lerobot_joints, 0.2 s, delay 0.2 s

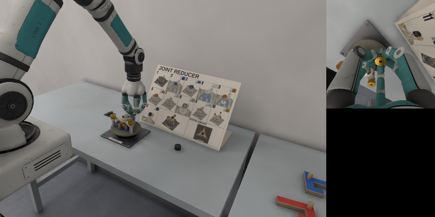R joints 1 30 107 0 43 96, 577 -9 98, 0 0 -100, -13 -99 0, 20, tips 0 -17 145, 17 -5 146, 11 14 145, -11 15 145, -17 -6 145. Torso joints 664. Base. Camera -175 -571 565, 79 43 -43, 50 -86 5
{"j1.pos": 1.2, "j2.pos": 29.9, "j3.pos": 106.8, "j4.pos": 0.3, "j5.pos": 43.3, "j6.pos": 96.2, "grip.pos": 13, "thumb_x.pos": 0.0, "thumb_y.pos": -17.2, "thumb_z.pos": 145.2, "index_x.pos": 16.5, "index_y.pos": -5.5, "index_z.pos": 145.7, "middle_x.pos": 10.8, "middle_y.pos": 14.3, "middle_z.pos": 145.2, "ring_x.pos": -10.7, "ring_y.pos": 15.3, "ring_z.pos": 144.9, "little_x.pos": -17.0, "little_y.pos": -6.1, "little_z.pos": 145.2, "t1.pos": 664.3, "forward.pos": 0.0, "left.pos": 0.0, "turn_left.pos": 0.0}

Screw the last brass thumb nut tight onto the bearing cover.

{"j1.pos": 1.2, "j2.pos": 29.6, "j3.pos": 107.2, "j4.pos": 0.2, "j5.pos": 43.1, "j6.pos": 145.0, "grip.pos": 3, "thumb_x.pos": 0.0, "thumb_y.pos": -6.5, "thumb_z.pos": 139.3, "index_x.pos": 1.6, "index_y.pos": -0.8, "index_z.pos": 137.2, "middle_x.pos": 2.5, "middle_y.pos": 2.6, "middle_z.pos": 137.7, "ring_x.pos": -4.1, "ring_y.pos": 2.8, "ring_z.pos": 137.3, "little_x.pos": -4.3, "little_y.pos": -1.3, "little_z.pos": 138.2, "t1.pos": 664.5, "forward.pos": -0.1, "left.pos": 0.0, "turn_left.pos": 0.0}
